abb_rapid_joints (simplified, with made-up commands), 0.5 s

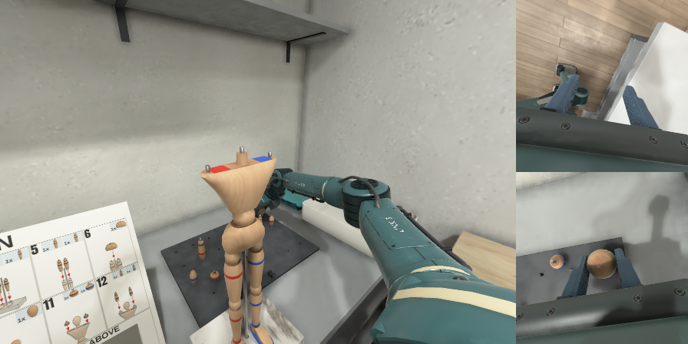R joints 88 54 -102 45 -74 46 -13, 657 -535 39, 57 0 -82, 0 -100 0, 37. L joints 126 4 99 126 -115 -61 -25, 182 511 101, 1 0 -100, 99 10 1, 66. Torso joints 294. Base. Head -40 20. Camera 101 -60 463, 72 -60 -34, -64 -77 0
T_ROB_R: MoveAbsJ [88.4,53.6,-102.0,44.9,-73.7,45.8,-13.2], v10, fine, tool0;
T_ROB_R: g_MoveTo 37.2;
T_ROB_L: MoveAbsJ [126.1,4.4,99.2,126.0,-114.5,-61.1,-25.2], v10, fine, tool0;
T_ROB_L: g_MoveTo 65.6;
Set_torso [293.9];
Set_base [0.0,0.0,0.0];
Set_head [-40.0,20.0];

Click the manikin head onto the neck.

T_ROB_R: MoveAbsJ [93.7,54.7,-102.1,46.9,-76.0,50.5,-11.1], v50, fine, tool0;
T_ROB_R: g_MoveTo 27.0;
Set_head [-40.0,20.1];
